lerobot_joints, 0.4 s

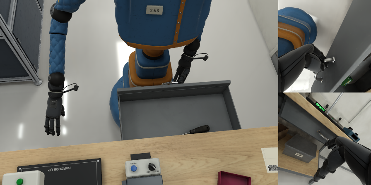R joints -16 37 -2 77 3 -5 39, 391 -512 45, 34 -6 -94, 92 -19 34, 96, tips 17 -13 122, 29 106 123, 6 107 124, -18 107 121. L joints -40 5 -16 102 19 -19 145, 234 107 52, 84 -52 -14, 12 -8 99, 0, tips 16 -45 122, 24 -51 124, 6 -49 124, -13 -57 122. Torso joints 513. Camera 837 -227 1208, -44 9 -89, 11 99 5
{"right_j1.pos": -16.0, "right_j2.pos": 36.7, "right_j3.pos": -1.5, "right_j4.pos": 76.7, "right_j5.pos": 3.4, "right_j6.pos": -5.4, "right_j7.pos": 38.8, "right_grip.pos": 100, "right_thumb_x.pos": 16.8, "right_thumb_y.pos": -12.8, "right_thumb_z.pos": 121.9, "right_index_x.pos": 29.1, "right_index_y.pos": 106.0, "right_index_z.pos": 123.5, "right_middle_x.pos": 5.6, "right_middle_y.pos": 107.4, "right_middle_z.pos": 124.3, "right_ring_x.pos": -18.0, "right_ring_y.pos": 106.8, "right_ring_z.pos": 121.1, "left_j1.pos": -39.5, "left_j2.pos": 5.0, "left_j3.pos": -16.0, "left_j4.pos": 102.2, "left_j5.pos": 19.4, "left_j6.pos": -19.5, "left_j7.pos": 145.2, "left_grip.pos": 0, "left_thumb_x.pos": 16.0, "left_thumb_y.pos": -44.7, "left_thumb_z.pos": 122.0, "left_index_x.pos": 23.9, "left_index_y.pos": -51.5, "left_index_z.pos": 123.7, "left_middle_x.pos": 5.6, "left_middle_y.pos": -48.7, "left_middle_z.pos": 123.7, "left_ring_x.pos": -13.5, "left_ring_y.pos": -57.2, "left_ring_z.pos": 122.0, "t1.pos": 513.2}

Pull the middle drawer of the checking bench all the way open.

{"right_j1.pos": -16.0, "right_j2.pos": 36.8, "right_j3.pos": -1.5, "right_j4.pos": 76.7, "right_j5.pos": 3.4, "right_j6.pos": -5.4, "right_j7.pos": 38.8, "right_grip.pos": 100, "right_thumb_x.pos": 16.8, "right_thumb_y.pos": -12.7, "right_thumb_z.pos": 121.9, "right_index_x.pos": 29.1, "right_index_y.pos": 105.9, "right_index_z.pos": 123.5, "right_middle_x.pos": 5.6, "right_middle_y.pos": 107.8, "right_middle_z.pos": 124.5, "right_ring_x.pos": -18.0, "right_ring_y.pos": 106.8, "right_ring_z.pos": 121.1, "left_j1.pos": -48.7, "left_j2.pos": 7.6, "left_j3.pos": -18.3, "left_j4.pos": 102.2, "left_j5.pos": 21.2, "left_j6.pos": -9.8, "left_j7.pos": 142.6, "left_grip.pos": 0, "left_thumb_x.pos": 23.0, "left_thumb_y.pos": -78.5, "left_thumb_z.pos": 101.1, "left_index_x.pos": 21.9, "left_index_y.pos": -31.7, "left_index_z.pos": 113.5, "left_middle_x.pos": 5.6, "left_middle_y.pos": -39.6, "left_middle_z.pos": 117.8, "left_ring_x.pos": -13.3, "left_ring_y.pos": -49.2, "left_ring_z.pos": 118.6, "t1.pos": 513.1}
